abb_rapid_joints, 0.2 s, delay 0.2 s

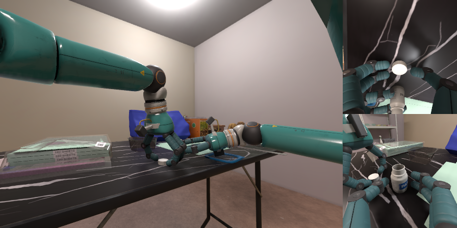R joints 17 63 21 104 -52 46 -157, 536 -347 27, 64 73 -23, 75 -66 -1, 47, tips 0 -32 145, 12 31 147, -12 31 147. L joints 126 1 -69 50 -100 81 98, 511 -263 3, 9 -21 -97, 92 39 0, 39, tips 0 29 129, 12 -27 130, -12 -28 131. Torso joints 267. Camera 157 -50 127, 83 -56 4, -56 -83 0
T_ROB_R: MoveAbsJ [16.8,63.3,20.6,103.5,-52.3,45.6,-157.2], vmax, fine, tool0;
T_ROB_R: g_MoveTo 46.5;
T_ROB_R: Set_thumb [0.0,-32.2,145.1];
T_ROB_R: Set_index [11.5,31.4,147.1];
T_ROB_R: Set_middle [-11.5,31.4,147.1];
T_ROB_L: MoveAbsJ [126.4,0.8,-68.7,49.6,-99.6,80.7,98.1], vmax, fine, tool0;
T_ROB_L: g_MoveTo 38.8;
T_ROB_L: Set_thumb [0.0,28.6,129.3];
T_ROB_L: Set_index [11.5,-27.0,130.2];
T_ROB_L: Set_middle [-11.5,-27.5,130.9];
Set_torso [267.3];

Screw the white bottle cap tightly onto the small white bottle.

T_ROB_R: MoveAbsJ [17.0,63.3,20.4,103.5,-52.3,45.4,-157.1], vmax, fine, tool0;
T_ROB_R: g_MoveTo 47.8;
T_ROB_R: Set_thumb [0.0,-33.1,145.2];
T_ROB_R: Set_index [11.5,31.3,147.0];
T_ROB_R: Set_middle [-11.5,31.3,147.0];
T_ROB_L: MoveAbsJ [126.2,0.8,-68.8,49.7,-99.7,80.6,98.1], vmax, fine, tool0;
T_ROB_L: g_MoveTo 29.0;
T_ROB_L: Set_thumb [0.0,24.1,129.3];
T_ROB_L: Set_index [11.5,-22.0,130.2];
T_ROB_L: Set_middle [-11.5,-23.0,130.4];
